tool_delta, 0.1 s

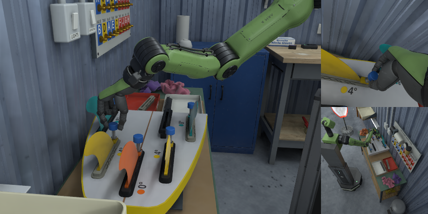R -123 327 703, 0 100 0, -92 0 38, 13, tips 12 29 125, 18 68 126, 7 44 70, -10 41 62. Base. Camera 485, 0 36 93, 100 -1 0

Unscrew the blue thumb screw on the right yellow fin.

R500500500500500500505t502496500i498503500m500500499r500500500 B500500500
